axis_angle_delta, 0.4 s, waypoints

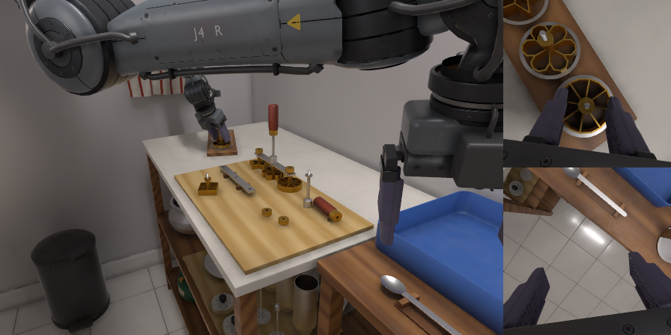R 529 -378 237, 9 13 -99, 96 -28 5, 94. L 238 535 57, 29 41 -87, 81 -59 -1, 46. Base. Camera 347 -641 417, 0 92 -38, 100 -1 -3

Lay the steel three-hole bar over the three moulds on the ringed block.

right position: 0.0 0.0 0.0
left position: 3.1 -6.4 3.5; rotation: 0.04 0.26 -0.97 26.6; gripper: 4.9
